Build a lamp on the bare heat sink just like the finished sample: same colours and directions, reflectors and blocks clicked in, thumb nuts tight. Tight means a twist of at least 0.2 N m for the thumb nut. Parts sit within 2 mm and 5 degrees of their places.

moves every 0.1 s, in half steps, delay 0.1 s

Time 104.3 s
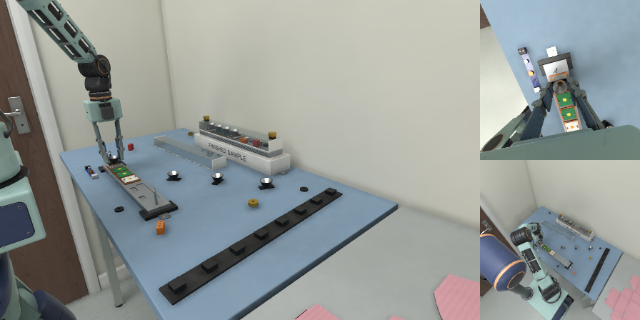C521 R390579475499600500579501562034e376448412

hold
hold
hold
R500504500
R500510500
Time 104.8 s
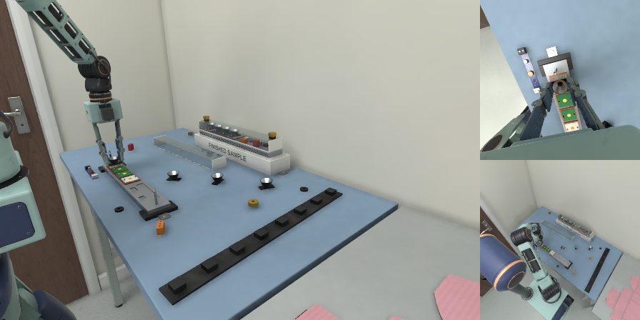C521 R390580475499600500579501562034e376448413

R500514500
R500518500
hold
hold
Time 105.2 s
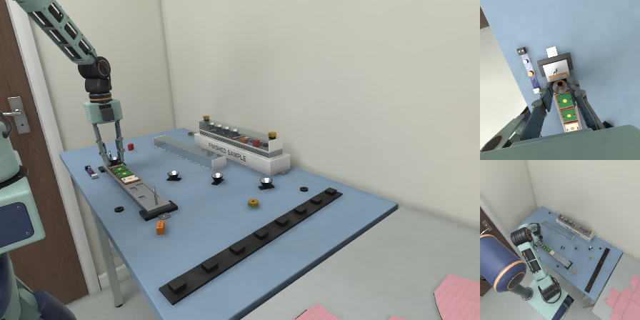C521 R390580475499600500579500562034e376448413

R500508500
R500500500
R500498500
hold
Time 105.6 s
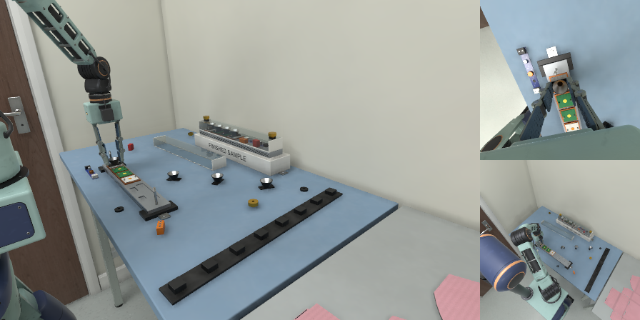C521 R390580475500600500579500562034e376448413

hold
R500498500497500501512
hold
R500498500500500500500
hold
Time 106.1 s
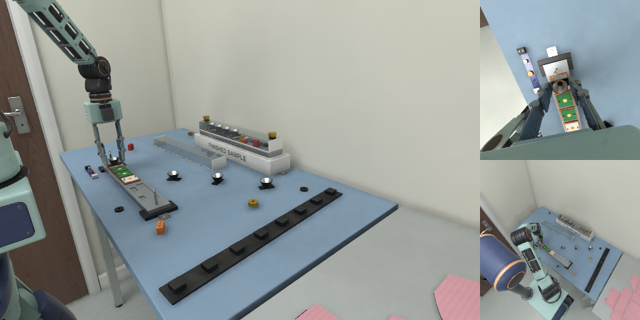C521 R390580475500600500579501562046e376448413

R500492500
R500480500
R507464497500504500500e498482482
R517448492500510500500e500474474
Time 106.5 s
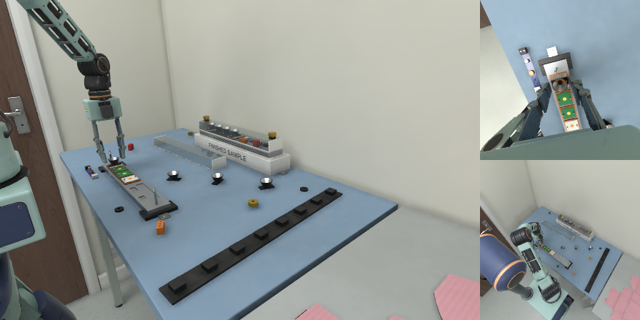C521 R390577475500600500579501561046e376447412

R541448481500520500504e511470472
R572464471500536500500e523476479
R593488463499548502500e530486491
R606504459500554500500
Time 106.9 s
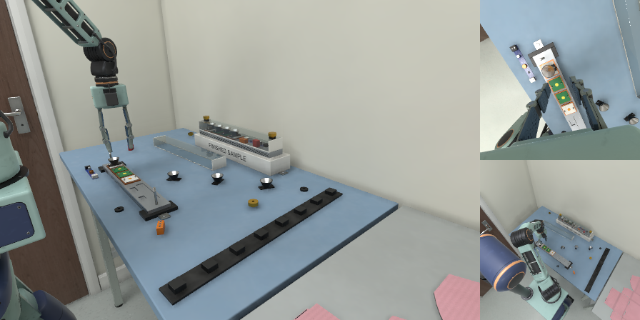C521 R402567470499600500590500543050e379441406

R610514457500556500500
R612516454498558499500
R610518457498556499500
R600516460500552500500e534512518
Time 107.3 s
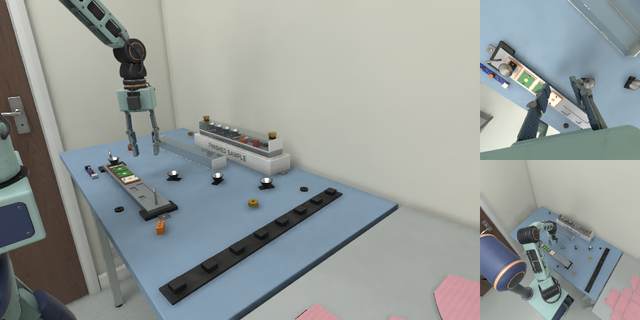C521 R429571460499600500600501496050e389441408

R584520467500544500500
R565526473501532498500
R541530484499520497500
R517528492498510499500
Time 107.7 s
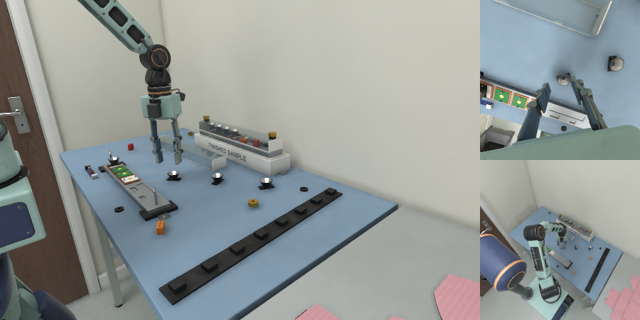C521 R444575454499600501596501472050e395444411

R506522499
R502512501
hold
hold
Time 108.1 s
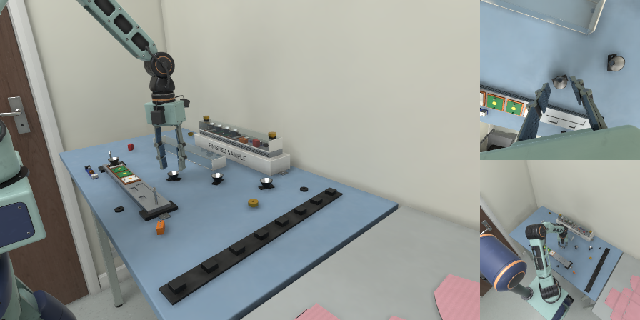C521 R445579454500600500595500469050e397446414

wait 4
R498506499500496500500
R499512497500490500500
R501522498500490500500
R500528500500492500500
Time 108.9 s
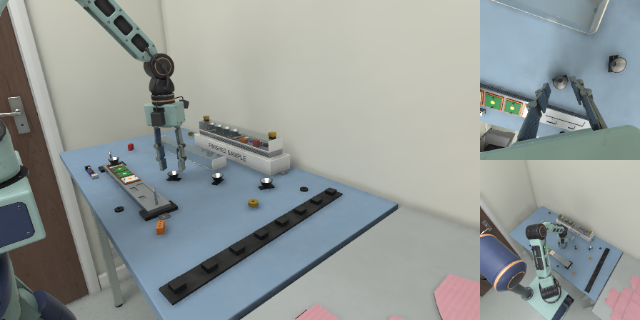C521 R445580454500600500596500473050e397447414

R500526500
R500518500
hold
R500502500
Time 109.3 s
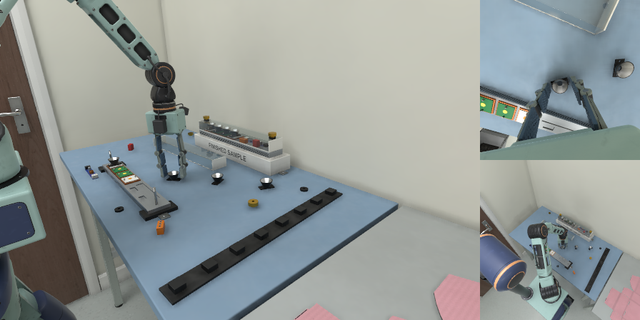C521 R445586453500600500597500476050e399449416

R498500499502500501474
hold
R500500500
hold
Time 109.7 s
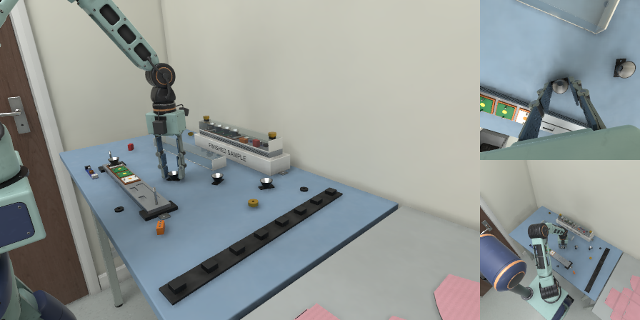C521 R445586453499600501597501476035e400449416

hold
hold
hold
hold
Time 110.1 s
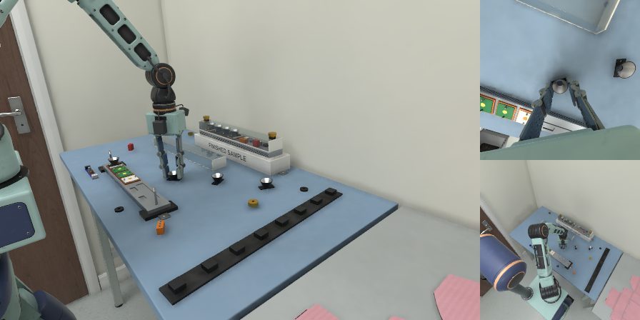C521 R445586453499600501597501476033e400449416

R500488500
R497476501500498500500
R483464503500490500500e475482484
R466458509498482499500e467476478
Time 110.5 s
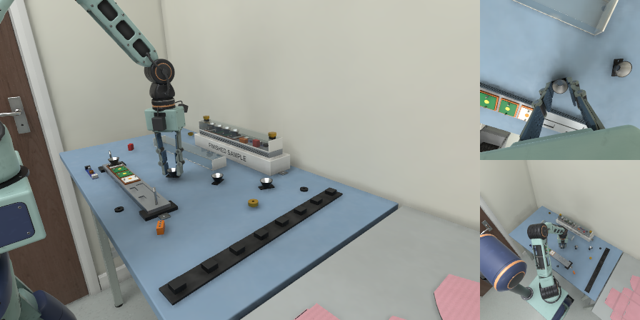C521 R444582453499600501598501478033e399447415

R442462515498468499500e464474474
R423472519498458499500
R411480523500452500500
R408482523500450500500
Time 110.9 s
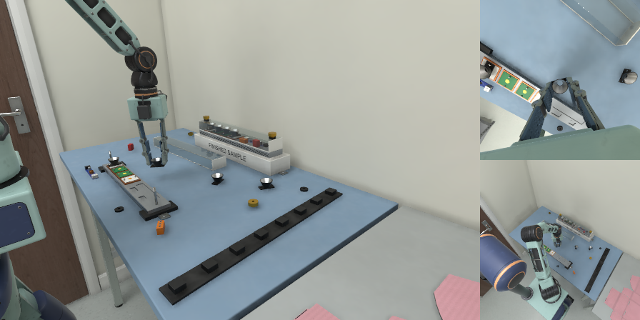C521 R428574458500600500600500509033e389441408

R406482522499448502500
R408482523499448502500
R415484523499452502500
R424490522500458500500e472498491
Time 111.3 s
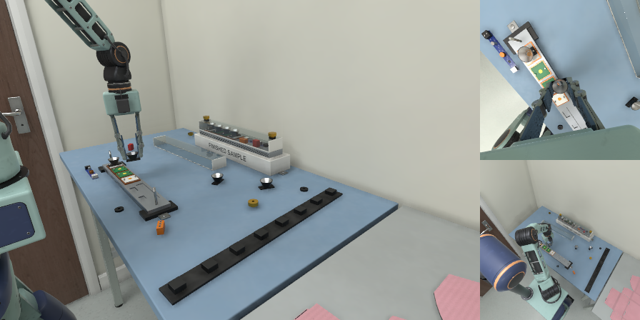C521 R408571462500600500589500546033e383439404

R442510515502468501500e478506505
R464530507499480502500
R482534505499490502500
R493526503
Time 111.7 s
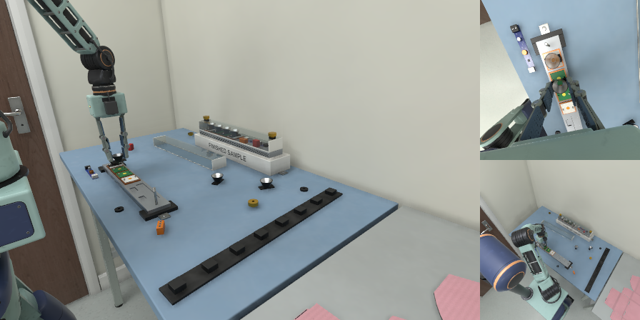C521 R399574465500600499580501560033e380440406

R500514500
hold
hold
hold
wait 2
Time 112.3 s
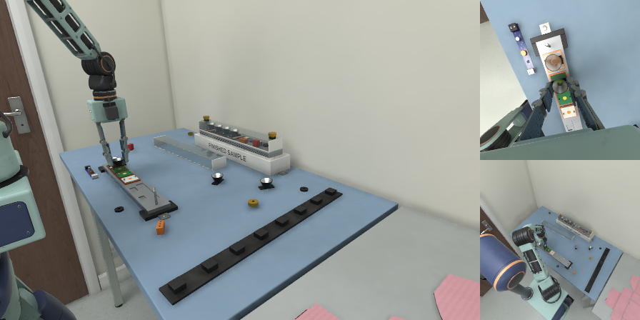C521 R399577465499600499580501561033e380442408

hold
R500506500500498500500
R498510499502496501500
R499512502
R500510500
hold
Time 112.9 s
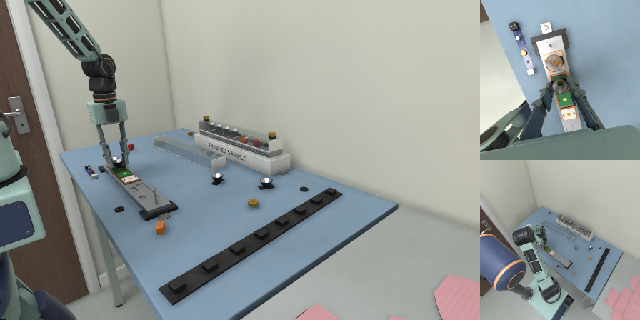C521 R398579465499600500579501562034e381443408

hold
R502506501
R503504502
R501504503
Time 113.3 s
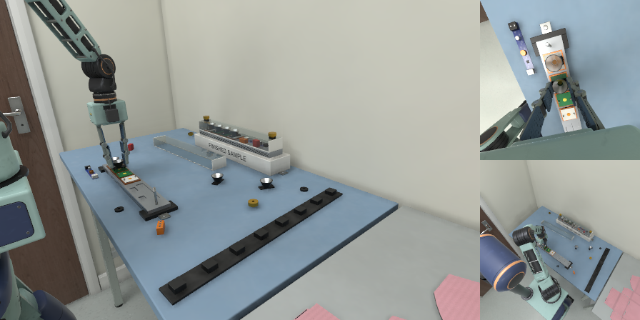C521 R398579465499600500578501562033e381443409

hold
R497504501501500498500
hold
R498502499
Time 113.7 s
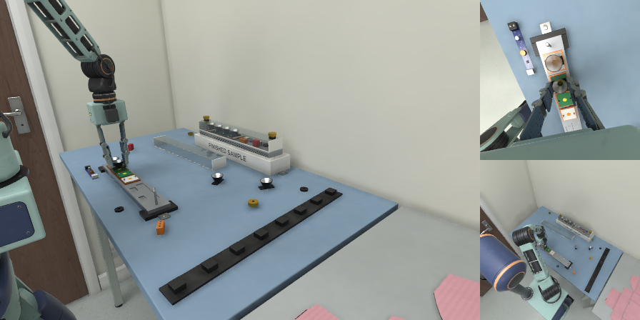C521 R398579465500600500579500562033e380443408

R499502497
hold
R504502498
R504500501
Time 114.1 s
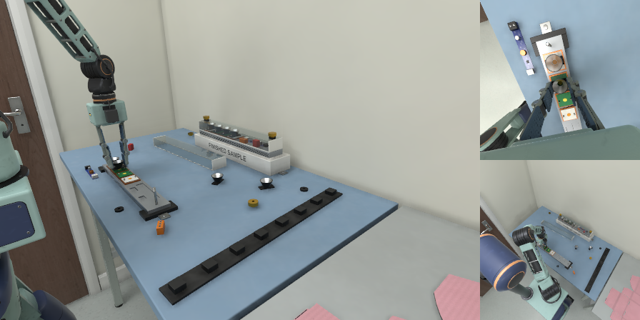C521 R398579465500600501579500562033e380442408

hold
R502500504
R501500506
R501500503
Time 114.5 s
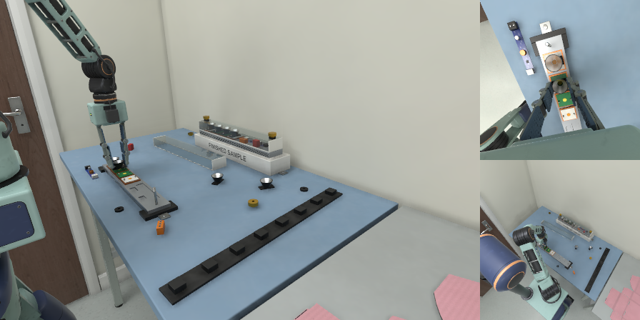C521 R398579465499600500579501562033e381443409

R500500500
R500502500
R500504500
hold
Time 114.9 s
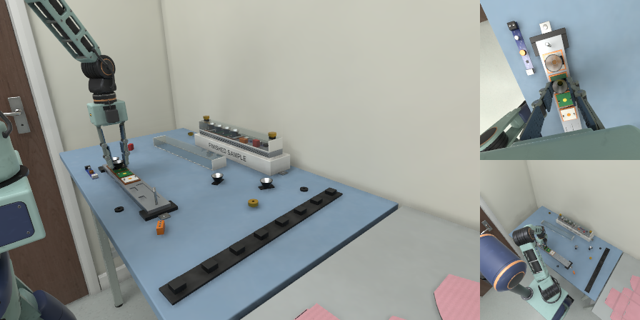C521 R398579465499600500579500562033e381443408

hold
hold
R500506500
R500512500
R499516502
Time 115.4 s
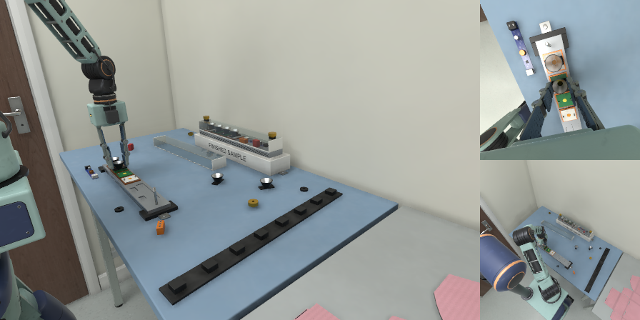C521 R398580465499600501579500562033e381443409

R499520502
R499520502
hold
hold
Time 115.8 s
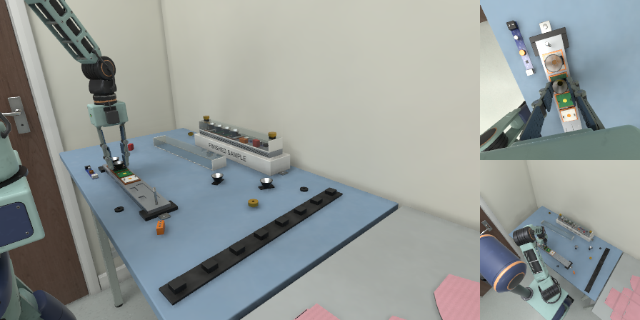C521 R398580465499600500579500562033e381443409

R499508502
R500500500
R500498500
hold
hold
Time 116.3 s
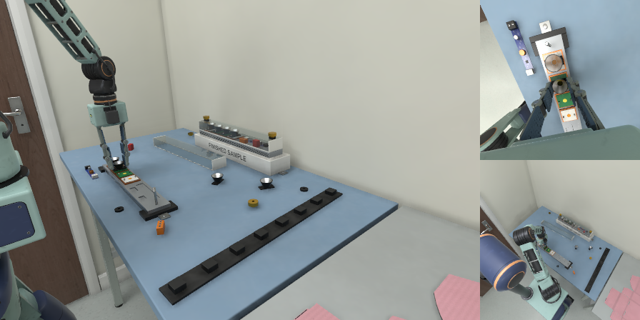C521 R398580465499600500579500562033e381443409

R499498502500500500512
hold
hold
hold
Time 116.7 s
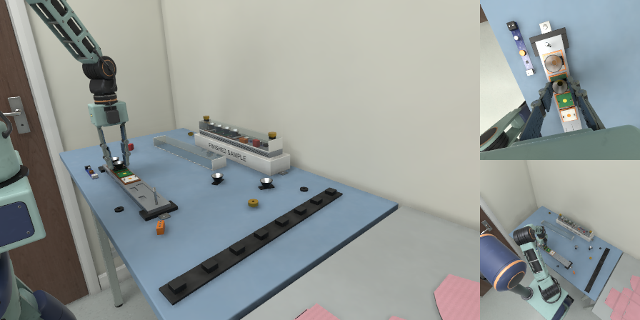C521 R398580465499600500579501562045e381443409

R501500498
hold
R500492500
R500478500
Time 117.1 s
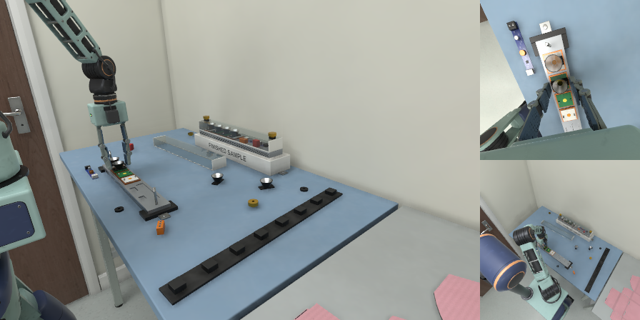C521 R399580465499600500579501562046e381443409

R512462496500498500500
R534450491500494500500
R566452483500490500504e526476474
R596470477498486499500
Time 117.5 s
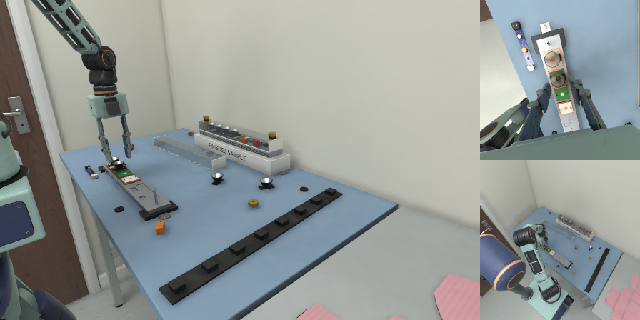C521 R404570464499600501576500564046e385437403

R614490472498482499500
R625502470500480500500
R623508469500480500500
R622508470498480499500
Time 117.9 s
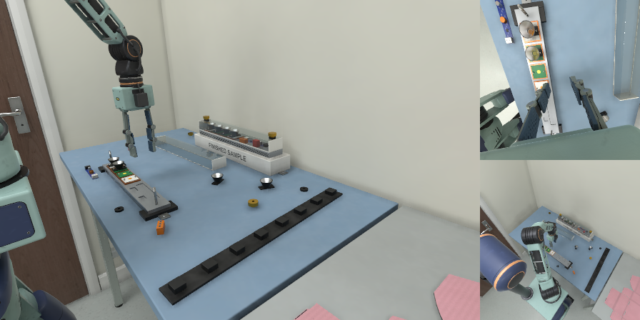C521 R426568458499600500568500573050e395436402

R622508470498478499500e564514508
R625508470500478500500e565516507
R622510470501480498500
R622510470501480498500
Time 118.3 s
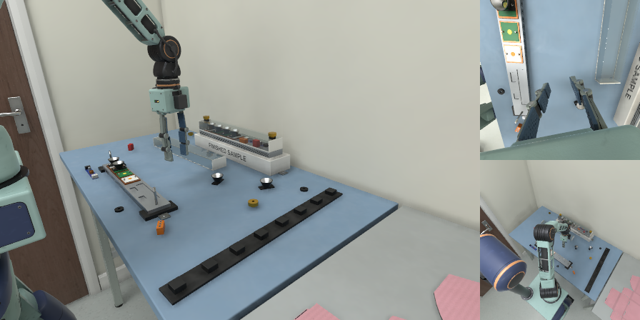C521 R453570452498600500556501583050e410439404

R607516472499482497500
R581526479499488497500
R550532490501492498500
R525534495
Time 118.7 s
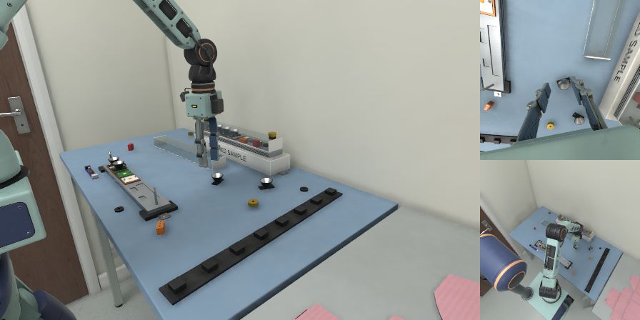C521 R477575445499600500544501590050e427446405

R506524499
R499512502
R500504500
R500502500
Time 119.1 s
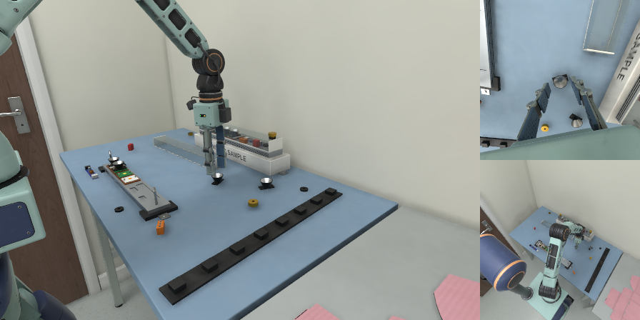C521 R479579445499600500543500590050e428448406

hold
hold
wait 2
R500514500
R499528502499498502500
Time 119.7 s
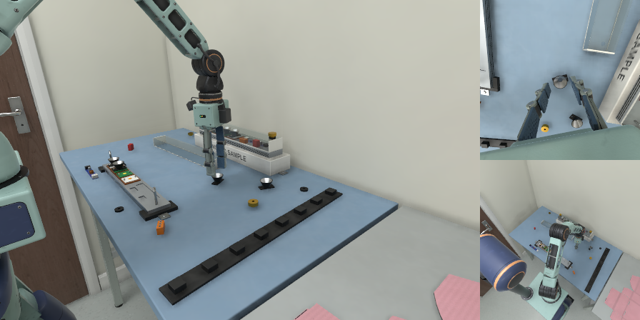C521 R479580445499600500543500590050e428448406

R499532502e506520516
R500526500
R500514500
R500504500
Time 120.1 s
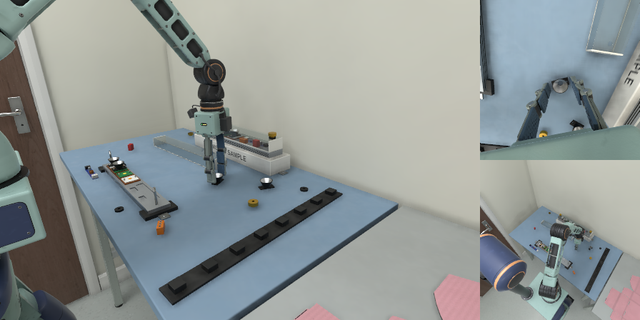C521 R478586445499600500542501591050e430451409

hold
R500500500500500500474
hold
hold
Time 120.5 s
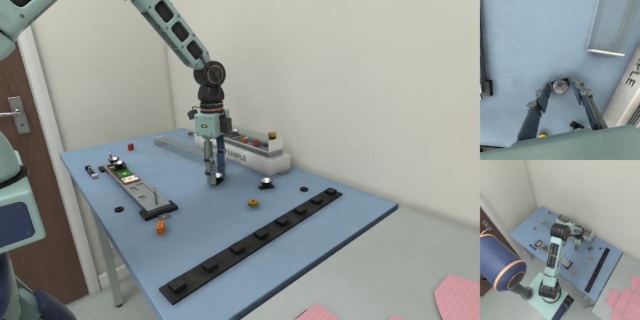C521 R479586445499600500542501591048e430452409

hold
hold
hold
hold
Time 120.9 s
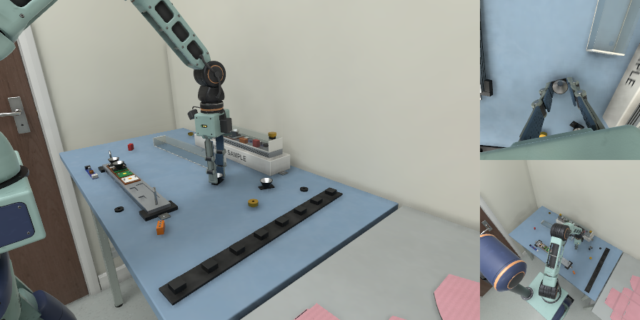C521 R479586445499600500542501591034e430452409

hold
R498486499
R494470501
R476458504500504500500
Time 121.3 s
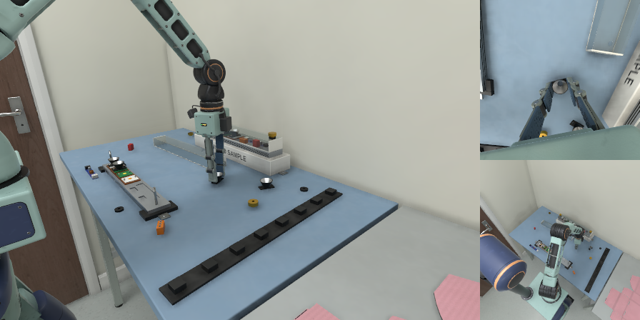C521 R478584445499600500542501591033e430451409

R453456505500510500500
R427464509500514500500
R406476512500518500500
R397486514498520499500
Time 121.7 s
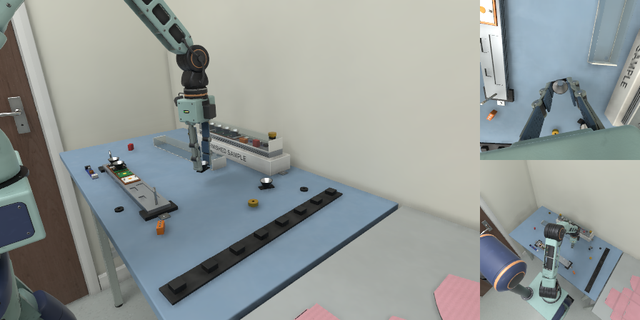C521 R466576447499600501550500587033e421444405

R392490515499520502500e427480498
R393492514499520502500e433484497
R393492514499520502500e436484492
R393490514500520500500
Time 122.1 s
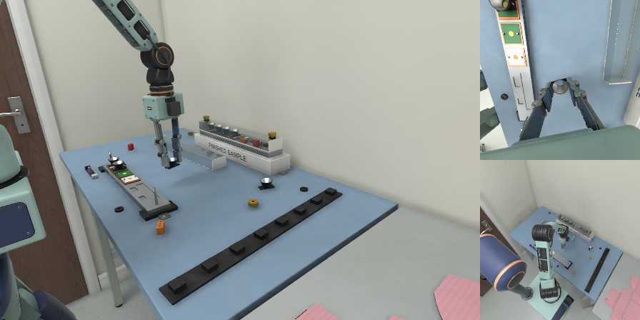C521 R443573450500600500563500578033e406439404

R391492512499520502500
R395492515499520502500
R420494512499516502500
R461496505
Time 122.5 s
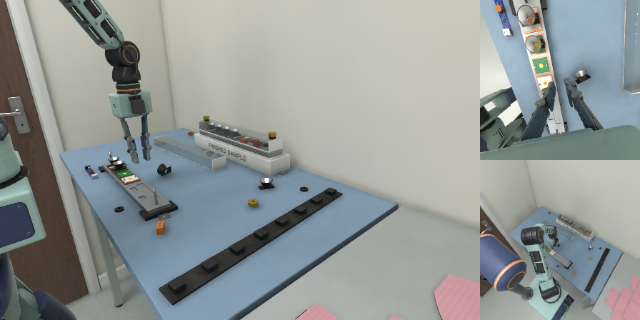C521 R419571453500600500574500568024e392436401

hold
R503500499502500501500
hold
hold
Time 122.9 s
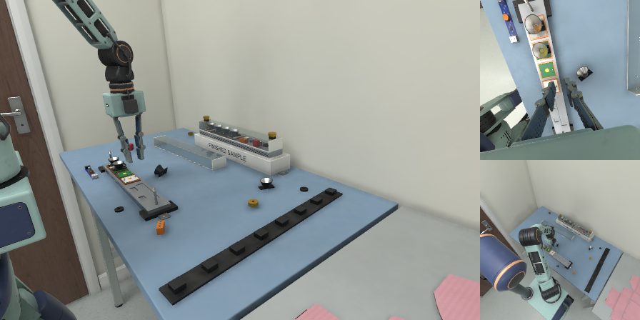C521 R417571453500600500575500566024e390435400

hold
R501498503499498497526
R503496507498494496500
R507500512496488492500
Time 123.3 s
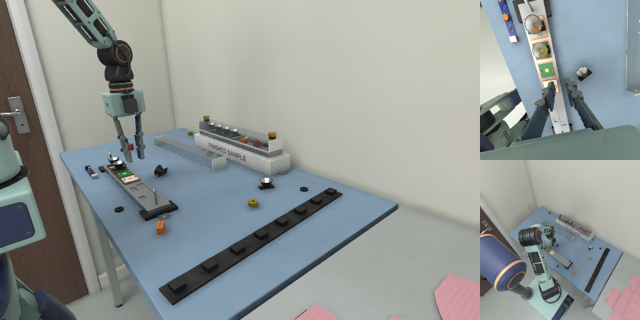C521 R417571454501600500574499568034e389435401

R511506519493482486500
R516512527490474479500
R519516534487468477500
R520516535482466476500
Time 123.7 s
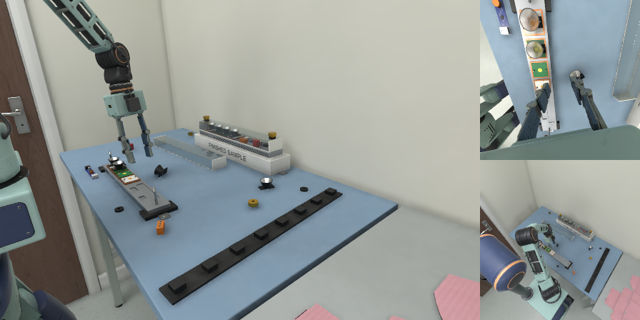C521 R420572458513599494562496578050e385439405

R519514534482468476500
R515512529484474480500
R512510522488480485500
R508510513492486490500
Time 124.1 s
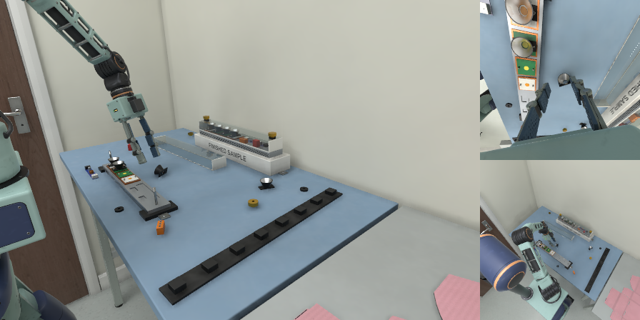C521 R424576465531594486541500591050e377450415

R506508506
R502504504499498497500
hold
R497502501
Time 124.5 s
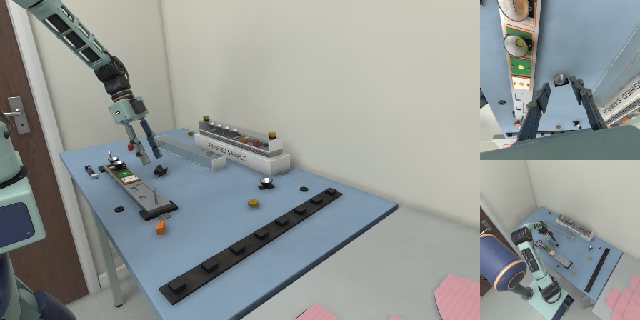C521 R425577466534593485538501592050e376452416

hold
hold
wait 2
R504510498
R508520498498498499500
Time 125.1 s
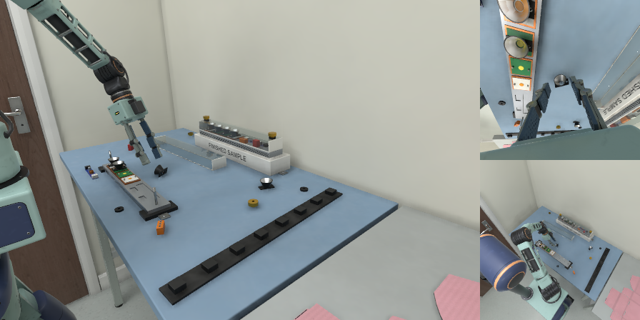C521 R424577466534593485539500592050e375452416

R512530496e493520514
R513536494499498497500e493524517
R511532495e498520513
R507520497500500500500
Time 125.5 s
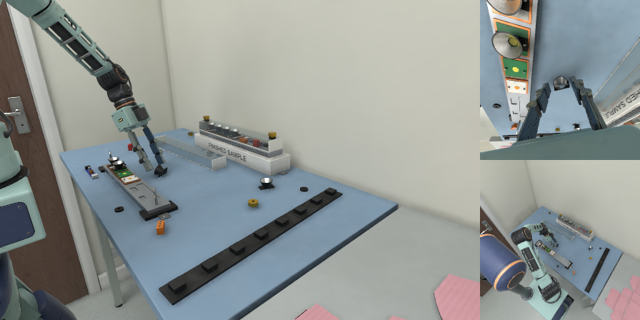C521 R427583465535592485537501593050e375456419

R504508498
hold
R500500500
R499500502500500500474
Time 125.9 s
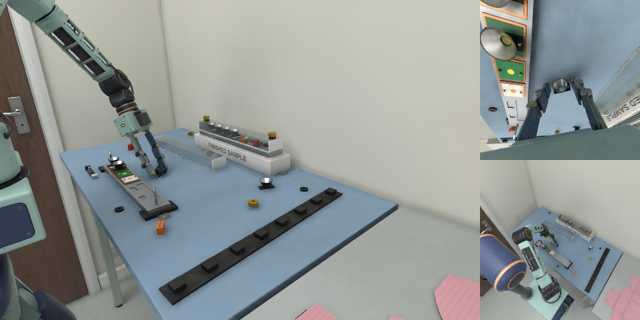C521 R428586465535592485537501593050e375458420

hold
R500500500
hold
hold
